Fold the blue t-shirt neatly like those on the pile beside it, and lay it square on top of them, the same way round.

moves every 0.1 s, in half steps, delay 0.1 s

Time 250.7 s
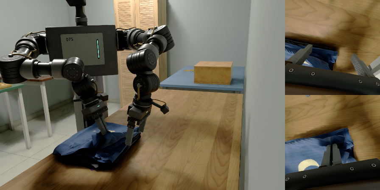C515 R460603479536592485463500407004e375532484 L491598460476597510463501407110e520510510

R512520484501500506500
R514520485501500506500
R514520485502500504500
R513522487504500505500
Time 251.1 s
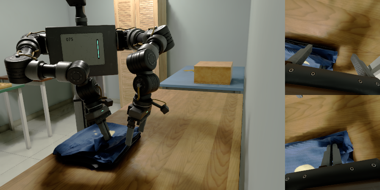C515 R463607476532594487463499407004e381532485 L491598460477597510463501407110e520510510

R510522488503500507500
R510524488501500506500
R512524489501500506500
R511522490
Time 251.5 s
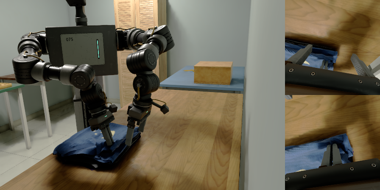C515 R465612473528595489463500407004e387533487 L491598460476597510463501407110e520510510

R507518493501500503500
R504516493502500504500
R503514495
R504510498501500503500
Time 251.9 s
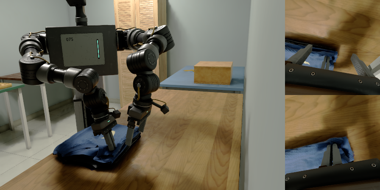C515 R467616471526596490464500407004e392535490 L491598460476597510463501407110e520510510

R503506499
hold
R500500500
hold
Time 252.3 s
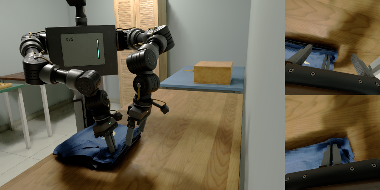C515 R468618471524597490464500407004e394535491 L491598460476597510463501407110e520510510

hold
R500504500
R500508500
R498512499
R498514499
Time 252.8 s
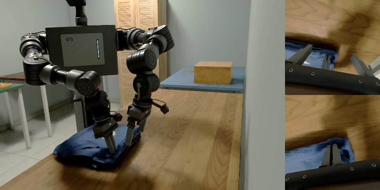C515 R468619470524597490464500407004e394536491 L491598460476597510463501407110e520510510

R498518499500502500500
R498518499
R498514499
R498510499499500502510
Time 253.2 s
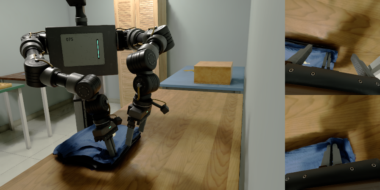C515 R467622470524597490463500407004e394538492 L491598460476597510463501407110e520510510

R498506496
R497502493500500500518
R496500491
R496500491500500500508
